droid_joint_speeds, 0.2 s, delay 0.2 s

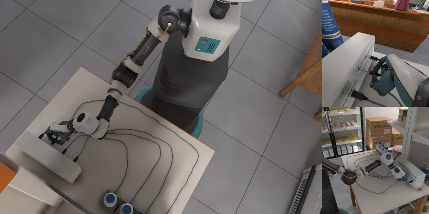R joints 32 26 67 -20 -83 113, 533 -580 44, 46 -20 -86, -40 -92 0, 2, tips 18 34 106, 20 57 108, 6 45 63, -10 43 56, -22 42 51. Torso joints 390. Base. Camera 868 -269 1399, -40 9 -91, -14 98 16

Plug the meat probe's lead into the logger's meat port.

[0.06, -0.02, -0.10, -0.03, 0.04, 0.00, 1.00, 0.000, 0.000, 0.000, 0.000, 0.000, 0.000, 0.000, 0.000, 0.000, 0.000, 0.000, 0.000, 0.000, 0.000, 0.000, 0.000, 0.000, 0.000, 0.00]
